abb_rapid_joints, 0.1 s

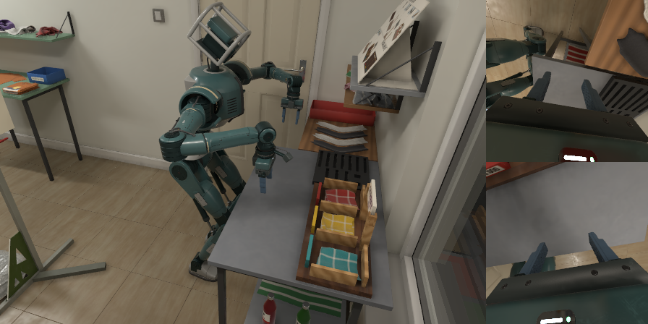R joints 89 85 -84 117 -87 90 -147, 373 -381 935, 6 5 -100, 0 -100 -5, 80. L joints 67 73 -66 128 -88 88 -36, 347 260 903, 0 -17 -99, 100 1 0, 60. Torso joints 340. Base. Camera 573 -1355 1629, -24 82 -52, 95 30 2
T_ROB_R: MoveAbsJ [89.2,85.0,-83.9,117.4,-87.0,90.1,-147.3], vmax, fine, tool0;
T_ROB_R: g_MoveTo 80.0;
T_ROB_L: MoveAbsJ [67.1,73.2,-66.1,127.7,-88.1,88.0,-36.4], vmax, fine, tool0;
T_ROB_L: g_MoveTo 60.1;
Set_torso [340.2];
Set_base [0.0,0.0,0.0];

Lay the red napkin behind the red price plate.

Stop;
